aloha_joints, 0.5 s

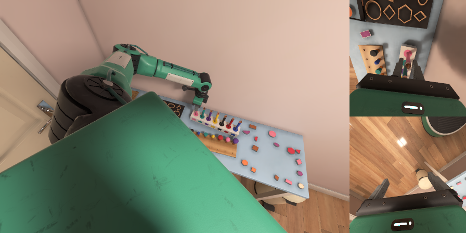R joints -35 104 -4 107 90 -48 21, 408 -560 255, 0 0 -100, 0 100 0, 110. L joints 48 56 -79 87 67 -67 -29, 542 403 119, -1 2 -100, 89 46 0, 26. Torso joints 866. Base. Head 52 57. Camera 97 54 863, 33 43 -84, 79 -62 0
[0.842, 0.971, -1.370, 1.514, 1.162, -1.165, -0.499, 0.23, -0.613, 1.807, -0.077, 1.866, 1.569, -0.845, 0.362, 1.00, 0.866, 0.000, 0.000, 0.000, 0.908, 0.997]

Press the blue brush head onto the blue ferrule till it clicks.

[0.888, 1.054, -1.329, 1.733, 1.171, -1.284, -0.373, 0.27, -0.614, 1.807, -0.075, 1.866, 1.569, -0.845, 0.362, 1.00, 0.866, 0.000, 0.000, 0.000, 0.908, 0.997]
